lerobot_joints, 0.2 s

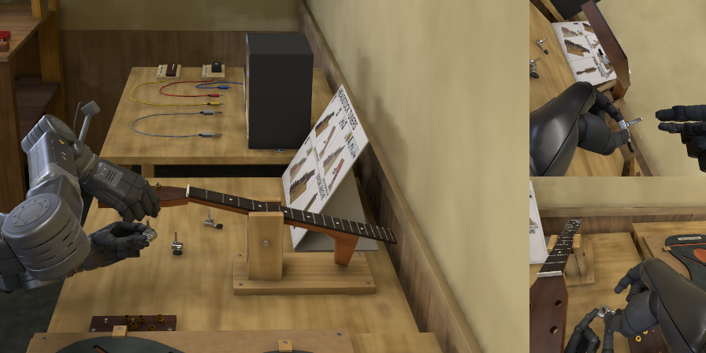R joints 120 39 -85 126 65 -97 136, 491 -95 214, 35 40 -85, 75 -66 0, 21, tips 15 22 124, 15 71 125, 7 43 74, -10 40 66, -21 39 60. L joints 34 6 -61 114 -65 -64 163, 499 -68 147, 71 -65 27, -67 -74 -4, 5, tips 15 -32 124, 15 -60 125, 7 -45 63, -10 -42 56, -22 -42 51. Torso joints 176. Base. Camera 295 -1468 865, 28 88 -39, 96 -30 2
{"right_j1.pos": 120.4, "right_j2.pos": 38.5, "right_j3.pos": -85.4, "right_j4.pos": 126.0, "right_j5.pos": 65.4, "right_j6.pos": -97.0, "right_j7.pos": 136.3, "right_grip.pos": 21, "right_thumb_x.pos": 15.0, "right_thumb_y.pos": 21.7, "right_thumb_z.pos": 124.5, "right_index_x.pos": 15.3, "right_index_y.pos": 71.5, "right_index_z.pos": 125.3, "right_middle_x.pos": 6.6, "right_middle_y.pos": 43.2, "right_middle_z.pos": 74.0, "right_ring_x.pos": -9.6, "right_ring_y.pos": 40.1, "right_ring_z.pos": 66.0, "right_little_x.pos": -21.5, "right_little_y.pos": 38.7, "right_little_z.pos": 59.6, "left_j1.pos": 33.9, "left_j2.pos": 5.9, "left_j3.pos": -61.4, "left_j4.pos": 114.1, "left_j5.pos": -65.3, "left_j6.pos": -64.1, "left_j7.pos": 162.5, "left_grip.pos": 5, "left_thumb_x.pos": 14.7, "left_thumb_y.pos": -32.5, "left_thumb_z.pos": 124.3, "left_index_x.pos": 15.5, "left_index_y.pos": -59.7, "left_index_z.pos": 125.4, "left_middle_x.pos": 6.5, "left_middle_y.pos": -44.9, "left_middle_z.pos": 62.9, "left_ring_x.pos": -10.1, "left_ring_y.pos": -42.3, "left_ring_z.pos": 56.1, "left_little_x.pos": -22.1, "left_little_y.pos": -42.1, "left_little_z.pos": 51.0, "t1.pos": 175.7, "forward.pos": 0.0, "left.pos": 0.0, "turn_left.pos": 0.0}

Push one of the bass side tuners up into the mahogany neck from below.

{"right_j1.pos": 120.4, "right_j2.pos": 38.5, "right_j3.pos": -85.4, "right_j4.pos": 126.0, "right_j5.pos": 65.3, "right_j6.pos": -97.0, "right_j7.pos": 136.4, "right_grip.pos": 22, "right_thumb_x.pos": 14.8, "right_thumb_y.pos": 21.8, "right_thumb_z.pos": 124.5, "right_index_x.pos": 15.3, "right_index_y.pos": 72.4, "right_index_z.pos": 125.3, "right_middle_x.pos": 6.6, "right_middle_y.pos": 43.3, "right_middle_z.pos": 74.2, "right_ring_x.pos": -9.6, "right_ring_y.pos": 40.0, "right_ring_z.pos": 66.0, "right_little_x.pos": -21.3, "right_little_y.pos": 38.7, "right_little_z.pos": 59.6, "left_j1.pos": 33.9, "left_j2.pos": 5.8, "left_j3.pos": -61.4, "left_j4.pos": 114.1, "left_j5.pos": -65.2, "left_j6.pos": -64.2, "left_j7.pos": 162.3, "left_grip.pos": 0, "left_thumb_x.pos": 16.7, "left_thumb_y.pos": -50.8, "left_thumb_z.pos": 117.9, "left_index_x.pos": 18.5, "left_index_y.pos": -40.1, "left_index_z.pos": 117.8, "left_middle_x.pos": 6.4, "left_middle_y.pos": -45.0, "left_middle_z.pos": 63.4, "left_ring_x.pos": -10.5, "left_ring_y.pos": -41.7, "left_ring_z.pos": 56.6, "left_little_x.pos": -21.7, "left_little_y.pos": -42.2, "left_little_z.pos": 51.1, "t1.pos": 175.7, "forward.pos": 0.0, "left.pos": -0.1, "turn_left.pos": 0.0}
